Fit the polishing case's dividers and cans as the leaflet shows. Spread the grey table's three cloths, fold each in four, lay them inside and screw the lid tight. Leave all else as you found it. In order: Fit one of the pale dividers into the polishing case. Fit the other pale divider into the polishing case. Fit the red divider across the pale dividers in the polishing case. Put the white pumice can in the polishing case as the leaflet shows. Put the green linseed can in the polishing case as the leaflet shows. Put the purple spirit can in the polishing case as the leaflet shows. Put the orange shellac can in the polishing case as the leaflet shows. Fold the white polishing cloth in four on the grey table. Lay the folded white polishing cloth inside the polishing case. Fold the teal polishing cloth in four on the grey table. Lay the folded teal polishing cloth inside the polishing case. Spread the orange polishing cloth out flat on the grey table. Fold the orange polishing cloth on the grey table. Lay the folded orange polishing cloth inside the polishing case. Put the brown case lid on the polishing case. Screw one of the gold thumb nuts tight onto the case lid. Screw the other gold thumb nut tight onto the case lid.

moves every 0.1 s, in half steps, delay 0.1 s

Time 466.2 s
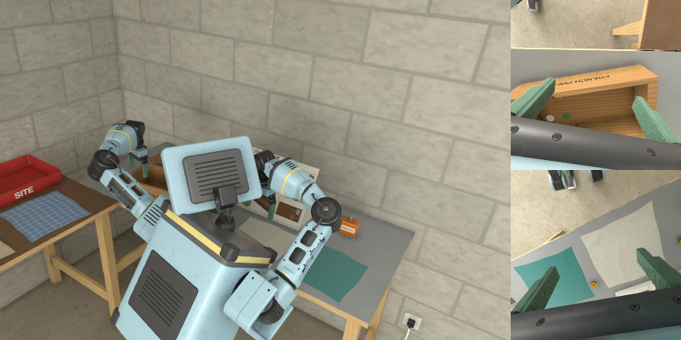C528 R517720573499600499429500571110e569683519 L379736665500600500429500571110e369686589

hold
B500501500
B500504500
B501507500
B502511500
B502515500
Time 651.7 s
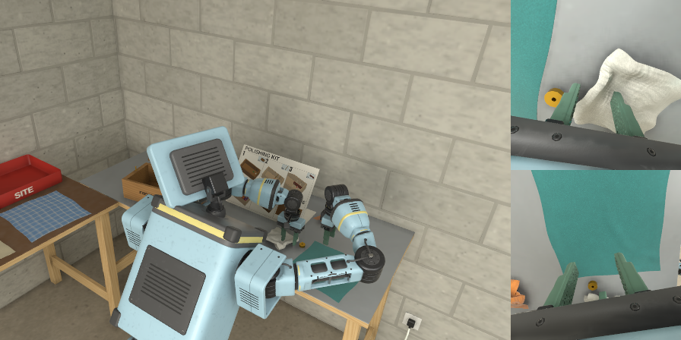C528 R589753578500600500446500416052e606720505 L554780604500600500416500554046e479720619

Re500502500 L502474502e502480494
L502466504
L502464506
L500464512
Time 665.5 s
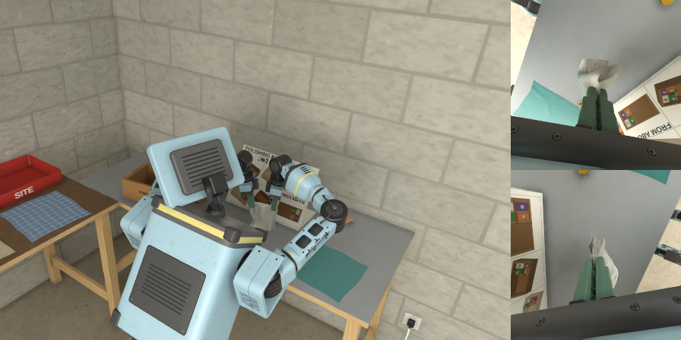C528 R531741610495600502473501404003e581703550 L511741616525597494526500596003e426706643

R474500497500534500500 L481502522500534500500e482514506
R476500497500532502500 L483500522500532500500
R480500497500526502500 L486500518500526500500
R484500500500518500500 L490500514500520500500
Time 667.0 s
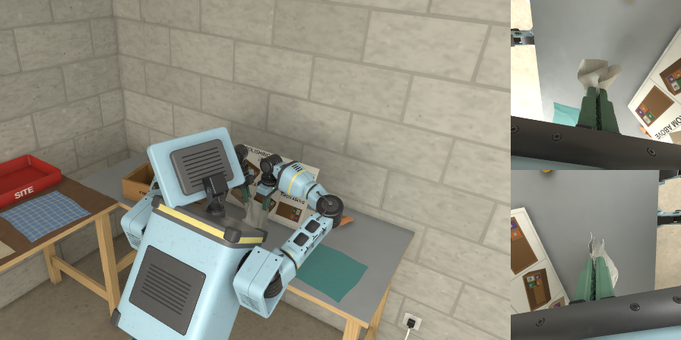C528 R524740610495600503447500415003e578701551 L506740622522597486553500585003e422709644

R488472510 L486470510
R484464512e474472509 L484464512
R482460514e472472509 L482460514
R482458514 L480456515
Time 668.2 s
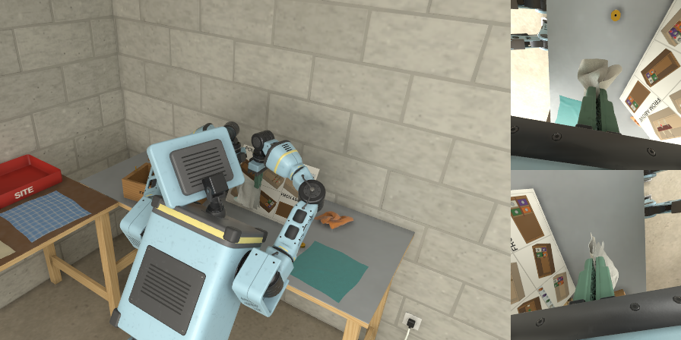C528 R515718617495600503446499416003e562690558 L497718629521597486553500585003e417701641

hold
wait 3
B500501500
B501504501
B502507502
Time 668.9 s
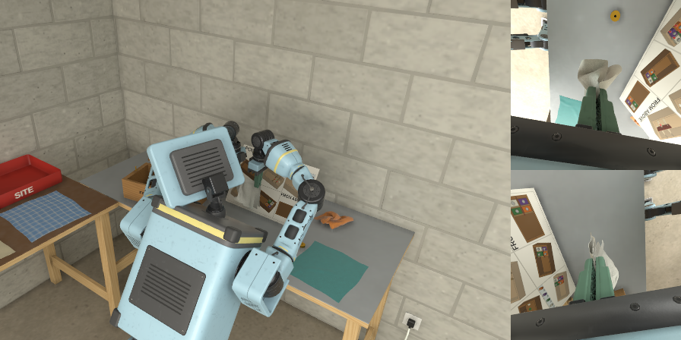C528 R515718617495600503446500416003e561690558 L496718629521597487553500585003e416701642

L498500502 B502510503
B503513503
B503516503
B504519504
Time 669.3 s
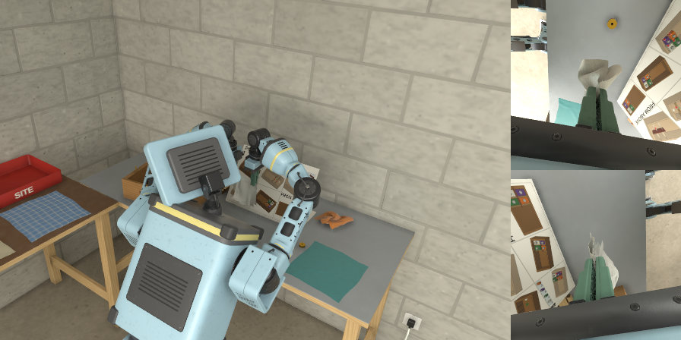C528 R509718623495600503447500415003e557690563 L490718635521597487552500585003e411701645

B505522505
B505524506
B505526507
B506528507
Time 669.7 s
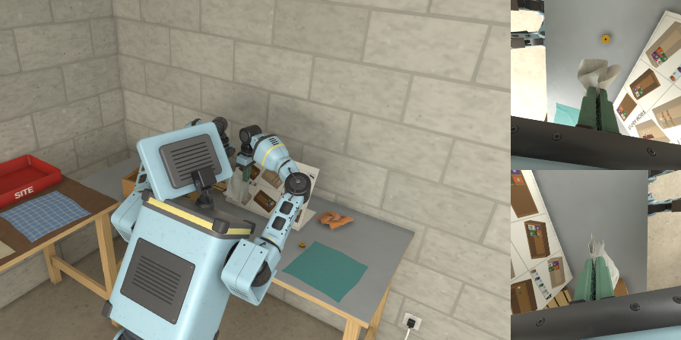C528 R500718630495600502449500414003e548690572 L481718642522597487551500586003e401701652

B506530507
B506532507
B507533508
B508535509
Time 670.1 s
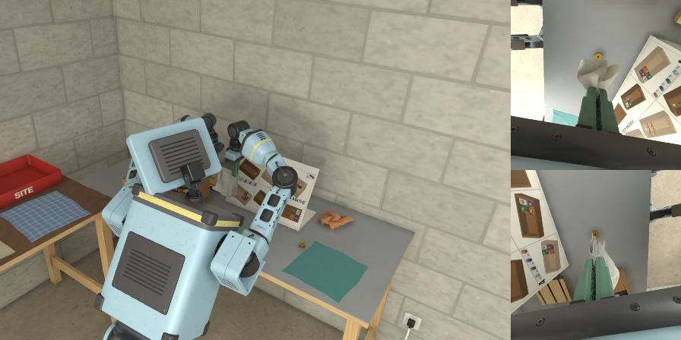C528 R487718641495600502450500413003e537690584 L468718652522597488549500587003e387701660

B508536509
B507537509
B507538509
B508539509
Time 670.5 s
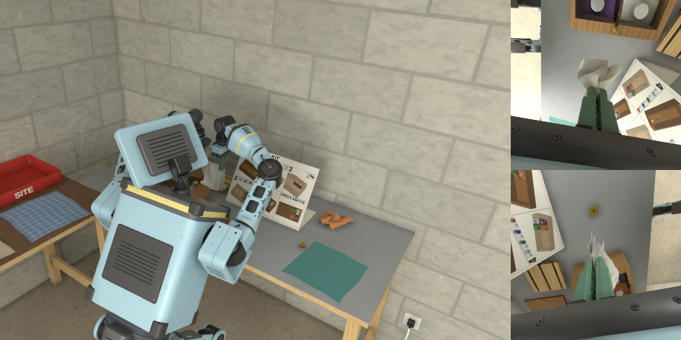C528 R471718653495600502453500412003e523690598 L452718664522597488546500589003e371701670

B508539509
B508539510
B508538510
B508539509
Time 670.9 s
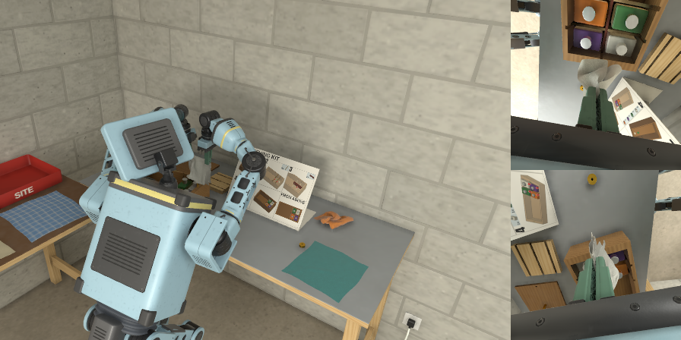C528 R454718666495600502456500410003e507690612 L435718676523597489544500590003e354701679

B508538509
R500500500 B508537509
B507536509
B507535508
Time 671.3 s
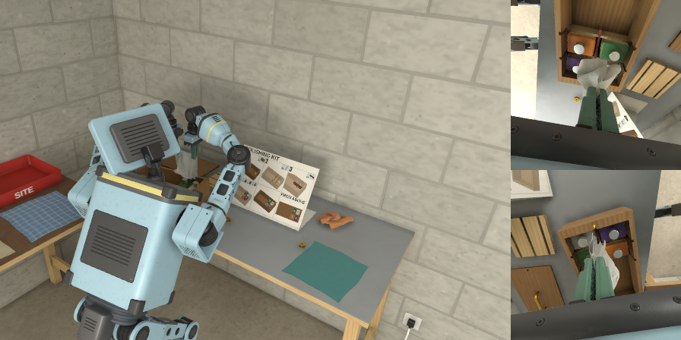C528 R438718677495600502458499409003e492690625 L418718687523597489541500591003e337701688

B507533508
B507532507
B506530507
B505528507
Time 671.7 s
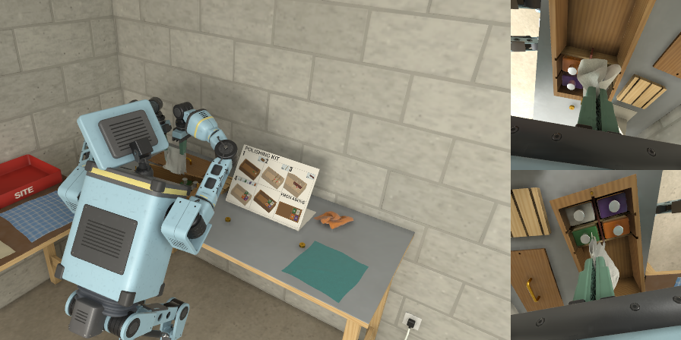C528 R423718687495600502460500408003e479690636 L403718696523597490539500592003e322701695

B505525506
B505523505
B505520505
B504518505
